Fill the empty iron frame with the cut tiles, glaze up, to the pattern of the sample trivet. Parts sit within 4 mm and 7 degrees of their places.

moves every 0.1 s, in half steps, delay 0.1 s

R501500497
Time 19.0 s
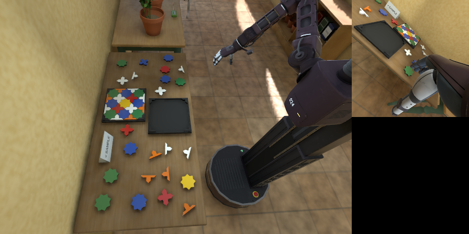C558 R581685462500600500401500489081t513490603i518589604m503590605r489590602l476588586e650593469

Rm500499500
Ri498500500m500484499r500491501l500498501
R498500497i496500500m500463488r500464495l502480506
Ri496500500m501453468r502446473l505455497
Ri497500500m502464463r502456456l506448473
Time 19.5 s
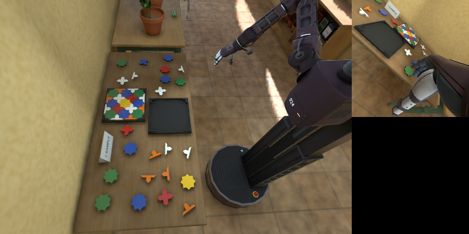C558 R581685462500600500401500489069t513490603i514589604m504553593r489554596l478566591e650593469

Rm501484473l504466460
Rm501496488
Rm500498494l500500488
Rm500500496r500500498l501500497
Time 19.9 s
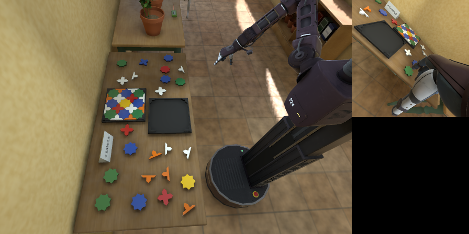C558 R581685462500600500401500489061t513489603i513589604m505537565r491533559l482532552e650593469

R501504497m500500497r500500498l501500498
R501518497e498518501
R498536497r500500498e498536501
R498548497l500501499e498550501
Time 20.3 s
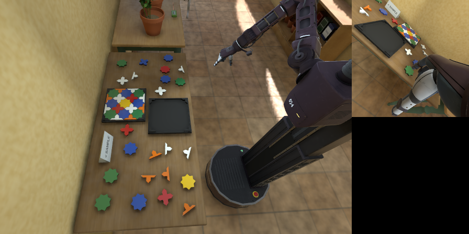C558 R581689462500600500401500489061t513489603i513589604m505537563r491533557l483532551e650597470

R499552498e499554503
R501548497e499550503
R499540496r500501499e498540501
R499530496e495528496
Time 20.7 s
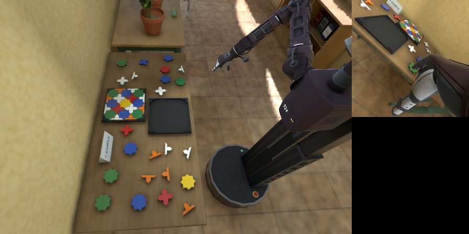C558 R581700462500600500401500489061t513489603i513589604m505537563r491533556l482533550e650608470

R499516496e493512493
hold
hold
R499500498
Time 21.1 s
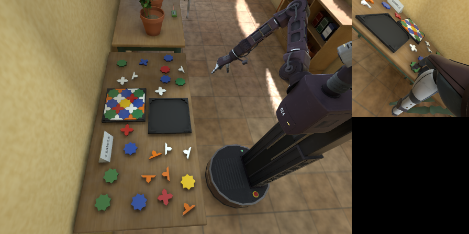C558 R581702462500600500401500489061t513489603i513589604m505537563r492534556l482533550e650609469

hold
hold
R498500497498502501500
R494500494493508500500
R489500490484516501500
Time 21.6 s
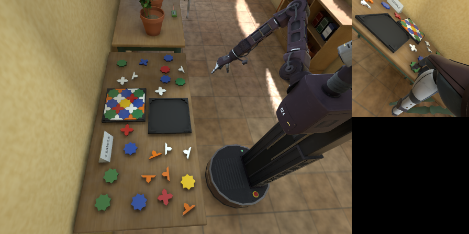C558 R581702462500600498400499491061t513489603i513589604m505537563r492534556l482533550e649610469

R481498489476526504500
R472496487466536506500
R464492485454544506500
R457488485446552504500
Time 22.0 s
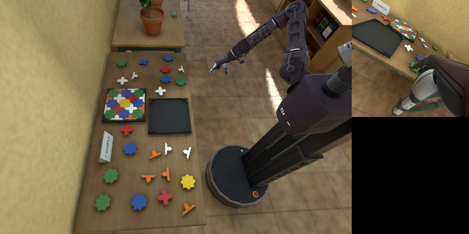C558 R577701460496598481400497510061t513489603i513589604m505537563r492534556l482533550e650613470

R446486487435562507500e486524512
R438480493426568508500e489534512
R433474500417574509500e486532512
R428470511410578509500e480534510
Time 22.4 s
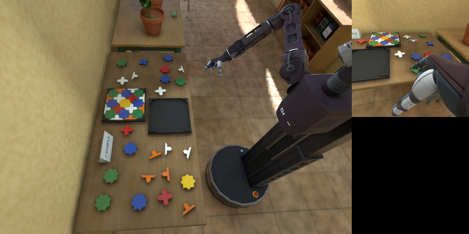C558 R563696456470573439418513556061t513489603i513589604m505537563r492534556l482533550e645619473

R422468523401584510500e478536510
R423468536392586511500e475538509
R427470550386588512500e474538508
R432476561380588514500e468540506
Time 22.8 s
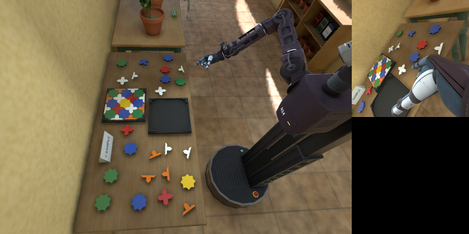C558 R545687463424516437459562566061t513489603i513589604m505537563r492534556l482533550e640627475

R439484571375590517500e467540505
R449496576373590521500e463536502
R460512574369590523500
R471524569369590526500
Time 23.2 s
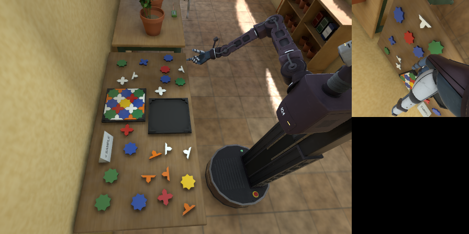C558 R531684481404474508475597505061t513489603i513589604m505537563r492534556l482533550e632635475

R479534559371588529500
R485544546373588533500
R491552530379586534500
R492554513385584532500
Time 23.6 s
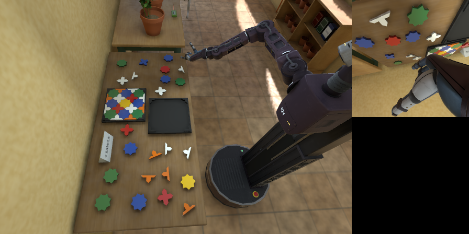C558 R528693496439503579438560450061t513489603i513589604m505537563r492534556l482533550e623641474

R492552498390584533500
R493550486398582531500
R492546474407578530500e462516489
R491540465415576527500e463510488
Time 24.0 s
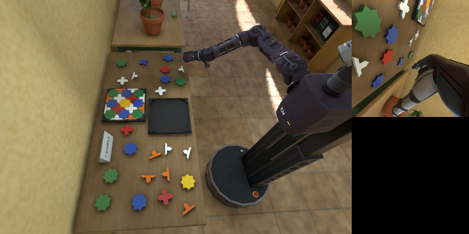C558 R528707495484563576403505475061t513489603i513589604m505537563r492534556l482533550e615646472

R489532462423572524500e463510488
R489528462432566520500
R489520462442558517500
R490516463451550513500
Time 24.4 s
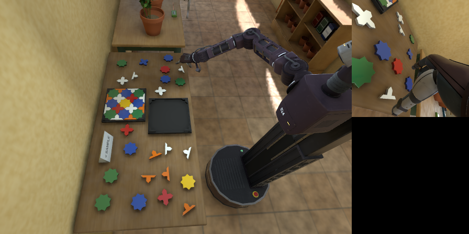C558 R526715486501594534405490531061t513489603i513589604m505537563r492534556l482533550e609648469

R491512468461542509500
R492508474468534506500e483500492
R493504478477526505500e481498493
R496500486485518503500
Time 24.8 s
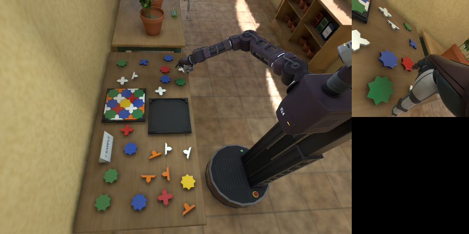C558 R524718479501600505420498560061t513489603i513589604m505537563r492534556l482533550e605649467

R500500493
R501498494498502501500
hold
hold
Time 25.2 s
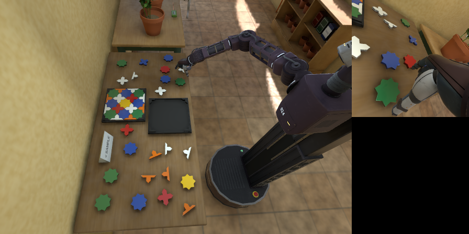C558 R523719477500600500424500565061t513489603i513589604m505537563r492534556l482533550e605649467

hold
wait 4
R501506497t500505501i500496501
R501518497
R501536497t500506501i500494501
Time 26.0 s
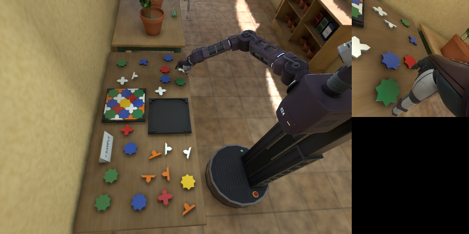C558 R523720477500600500423500564057t513492604i513586605m505537563r491534556l482533550e604650467

R501552497t500507502i500492502
R499558496t500520502i500480502m500500498r500500498l500500498
R499556496t500507501i500492501m500500499r500500499l500499500
R499542496t501517500i501483500m500500498r500500498l500500499
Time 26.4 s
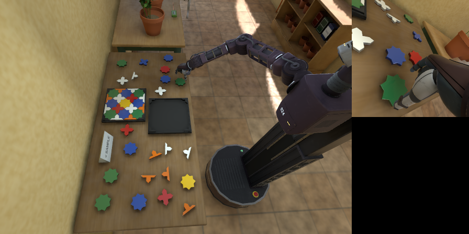C558 R523731477500600500423500564036t513505606i513572607m505537562r492534555l482533549e601656464

R501524497t501526496i502475496m500500497r500500497l500500498
R502510499t500490498i500512498m500500501r500500501l500500501
Ri499521499
Rt499476499m500500502r500500502l500500501
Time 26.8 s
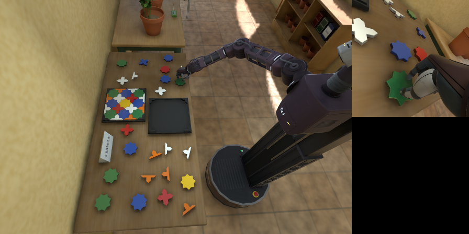C558 R523736477500600500423500564024t513515606i514565607m505537560r492534554l482533549e600658463

Rm500500501r500500501l500500501
R501500497
R501508497
R501518497t500506500i500496500
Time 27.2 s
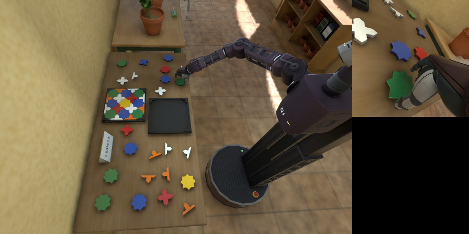C558 R523737477500600500423500564049t512498604i513581606m505537562r492533556l482533550e599658462

R501518497
R501512497
R502506496t500504500i500497499
Rt501500500i500497499
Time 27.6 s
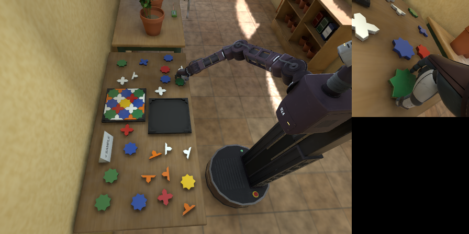C558 R523740476500600500424500564041t512503604i513577606m505537562r492534556l482533550e598660461

Rt501501500i499500500
Rt500512500i500490501m500500499r500500499l501500499
R502496499t501523498i501479499m500500497r500500497l501500498
R502486499t502530496i503471497
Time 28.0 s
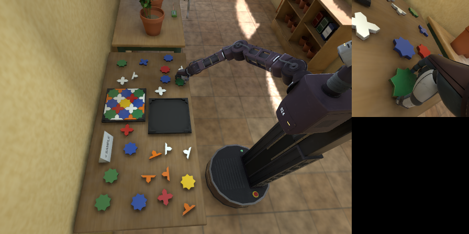C558 R523740476500600500423500564037t512506604i512574606m505537561r492534555l482533549e598660461

R499476496m500500497l501500498
R502466484500498500500t502529495i502471495m500500497r500500498l501500498
R502462470500494500500i501472495r500500498
R501468442500488500500m500500497r500500498l500500498
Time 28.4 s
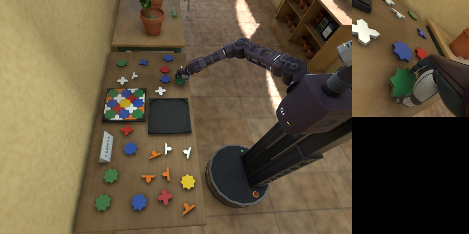C558 R523734473500600500422500563036t513506605i512574606m505537557r492533552l483533547e600657463

R500476419502484499500t502526496i502475497r500500498l500500498e499486503
R499486403500480500500t501521497i502479498m500500498r500500498
R499494396500478500500t501516498i502484499m500500498r500500498l500501498
R499498393500478500500t500512499i501488500m500500498r500501498
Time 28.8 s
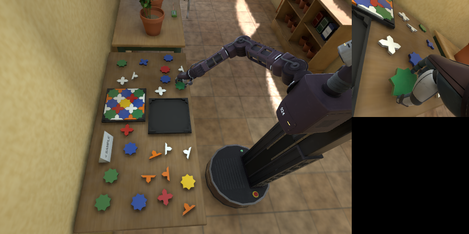C558 R523731453500600501414500551037t513506605i512574605m505537555r492533550l482533545e600656463

R499500393499478498500t500510500i501491500m500501498
R501504399499480498500t500507500i501493500l500501499
R501506411500482500500t500508500m500501500r500501499e472508480
R500506433500486500500t500513499i501488500e480506484
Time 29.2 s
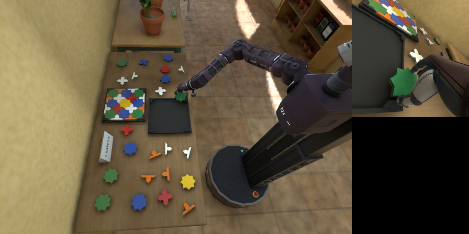C558 R523732432500600500407500537038t513505604i513575605m505538553r492534548l482534543e594658459

R499506458500492500500t501520498i501481499r499501500
R501504483r499501500l500501500
R501498494498498501500r500501499
Rt501517499i501483499r500501499
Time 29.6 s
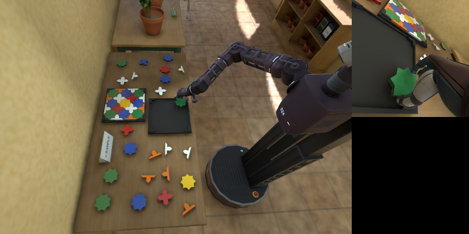C558 R522733426500600500406500533037t513506604i512574605m505538553r491535548l482535543e593660457

R502498499500500500500t501515499i501485499m500500499
R502500499t501513500i501487500
R503510498i501488500
R506518498t501512500i501489500
R506516501t501515499i501485500
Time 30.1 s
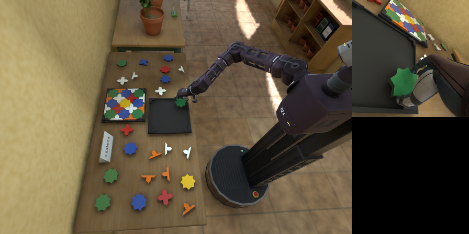C558 R523734426500600500406500533038t513506605i513574605m505538552r491536547l482535543e593661457

R505508504t501523497i501477498m500500501
R506502501t501527496i502473497
R506502501t501521497i502479498
Rt500507500i501493500m500500499
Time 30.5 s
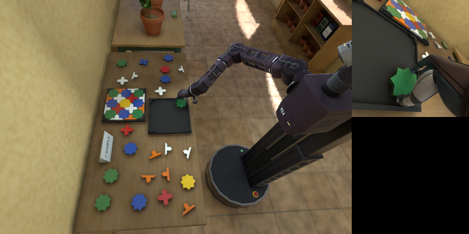C558 R524736427500600500406500533037t513507605i512574605m505538553r491536547l482535543e593661457

Rt500498500i500501500m500500499
Rt500496500i500503500
Rt500496500i500504500
Rt500497500
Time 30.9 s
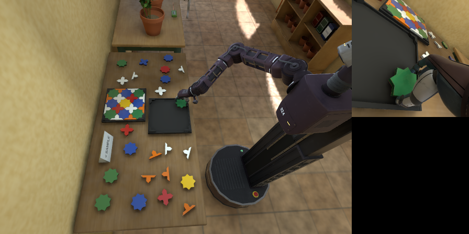C558 R524737427500600500406500533041t513503605i513577605m505538552r491536547l482535543e593661457

Rt500497500m500499503r500500501l500499502
R502500499m500499506r500497503l500499503
Rt500498500m500499507r500498505l500498504
Rm500499506r500499503l500500503
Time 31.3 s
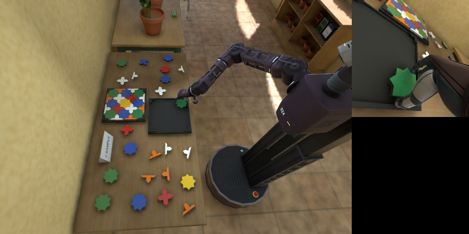C558 R524737427500600500406500533045t513500605i513579605m505537555r492535548l482534545e593661457

Rm500500504r500500502l500500501
Rr500500502l501500501
Rm500500502l500500501
R502496499m500500501r500500502
R502486499r500500502l500500501
